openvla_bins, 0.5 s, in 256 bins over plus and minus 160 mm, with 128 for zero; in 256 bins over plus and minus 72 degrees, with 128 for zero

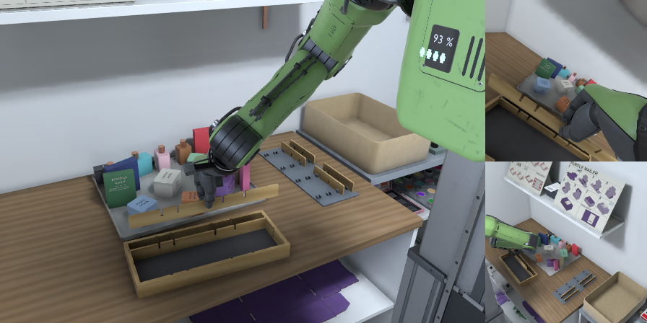R -74 79 912, -3 84 55, -40 -51 76, 0, tips 15 39 125, 21 54 126, 5 54 127, -10 40 66. Base. Camera 662, 2 -88 -48

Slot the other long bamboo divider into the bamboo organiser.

127 166 149 128 128 128 0 128 128 128 128 128 128 128 128 128 128 128 128 128 128 128
